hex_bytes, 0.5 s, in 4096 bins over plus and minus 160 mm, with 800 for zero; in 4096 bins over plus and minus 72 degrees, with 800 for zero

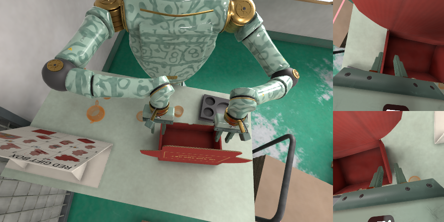R -12 634 215, -3 94 -33, -99 1 11, 30. L 248 637 184, -3 94 -33, -99 0 11, 30. Base. Camera 771, 3 90 43, 100 -4 0

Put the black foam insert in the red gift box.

7FC7FC7FA7FC8047FEB92800800800800800800BA255CB5F6A9
